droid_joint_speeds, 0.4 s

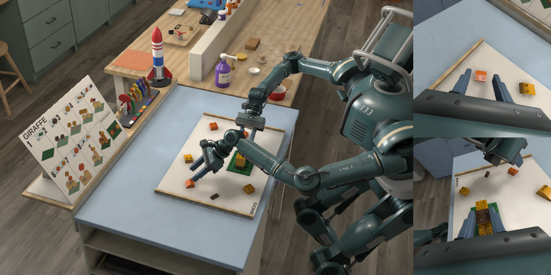R joints 64 59 -76 112 -89 39 -21, 482 -119 100, 34 70 -63, 90 -44 0, 31. L joints 66 -1 -64 56 -160 70 56, 686 -5 71, 69 3 -73, 4 -100 0, 48. Torso joints 307. Base. Camera 785 1240 1221, -9 -78 -62, -99 10 2

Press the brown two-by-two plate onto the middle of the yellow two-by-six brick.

[0.00, 0.00, 0.00, 0.00, 0.00, 0.00, 0.00, 1.00, 0.10, -0.15, -0.11, -0.31, 0.06, -0.09, 0.09, 0.56, -0.002, 0.000, 0.000, 0.000]
